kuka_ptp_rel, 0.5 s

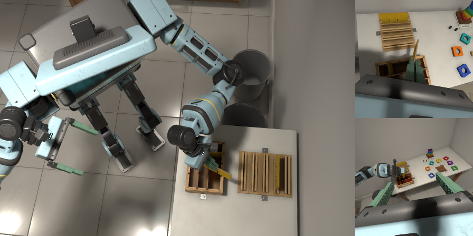R joints 110 57 -24 138 -85 90 42, 374 -190 505, 67 53 -53, 63 -78 2, 110. L joints 89 24 -70 107 -149 108 91, 558 131 162, 54 26 -80, 43 -90 0, 2. Torso joints 419. Base. Camera 812 -127 1533, -33 18 -93, 59 80 -5

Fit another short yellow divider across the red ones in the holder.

R: PTP_REL {A1 -0.09, A2 -0.01, A3 -0.04, A4 0.05, A5 -0.07, A6 -0.04, A7 0.02}
L: PTP_REL {A1 9.02, A2 -8.15, A3 -10.83, A4 -9.62, A5 11.25, A6 5.13, A7 23.66}
L: GRIP(0.0)
